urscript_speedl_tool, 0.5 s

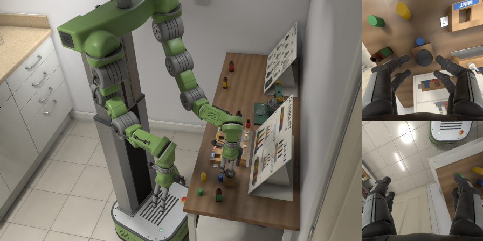R -115 1179 914, 0 100 0, 55 0 83, 126, tips 18 -74 147, 18 74 147, -18 74 147, -18 -74 147. L 147 1252 1104, 0 100 0, 47 0 88, 52, tips 19 34 146, 18 -34 147, -18 -34 147, -18 34 147. Base. Camera 1350, -4 66 75, 100 6 0

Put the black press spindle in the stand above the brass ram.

speedl(in_tool([0.000, 0.000, 0.000, 0.00, 0.00, 0.00]), a=5) # right
rq_move(0) # right
set_thumb([0.000, 0.000, 0.000]) # right
set_index([0.000, 0.000, 0.000]) # right
set_middle([0.000, 0.000, 0.000]) # right
set_ring([0.000, 0.000, 0.000]) # right
speedl(in_tool([0.009, 0.008, 0.038, 0.00, 0.00, 0.00]), a=5) # left
rq_move(150) # left
set_thumb([0.000, 0.000, 0.000]) # left
set_index([0.000, 0.000, 0.000]) # left
set_middle([0.000, 0.000, 0.000]) # left
set_ring([0.000, 0.000, 0.000]) # left
set_base([0.000, 0.000, 0.000])
